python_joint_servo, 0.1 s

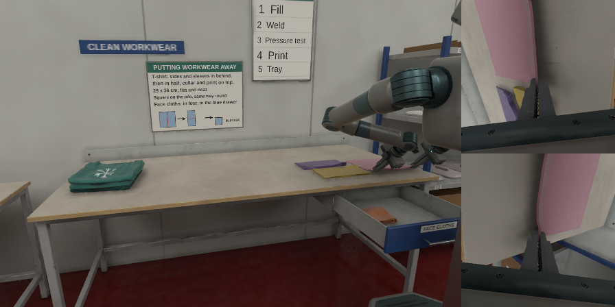R joints 57 61 -102 134 3 -73 5, 523 -286 827, 70 1 -72, 72 0 70, 3. L joints 72 5 -116 117 23 -100 32, 521 -44 826, 69 1 -72, -72 -1 -69, 3. Torso joints 743. Base. Camera -725 997 1285, 95 -19 -24, -20 -98 -2
right.servo_j([1.001, 1.057, -1.774, 2.345, 0.051, -1.271, 0.085])
right.gripper.move(0.003)
left.servo_j([1.256, 0.092, -2.017, 2.048, 0.404, -1.737, 0.561])
left.gripper.move(0.003)
torso.move(0.743)
base.move(0.000, 0.000, 0.000)

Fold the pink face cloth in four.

right.servo_j([1.002, 1.053, -1.776, 2.346, 0.053, -1.281, 0.081])
right.gripper.move(0.018)
left.servo_j([1.256, 0.090, -2.016, 2.046, 0.406, -1.738, 0.560])
left.gripper.move(0.018)
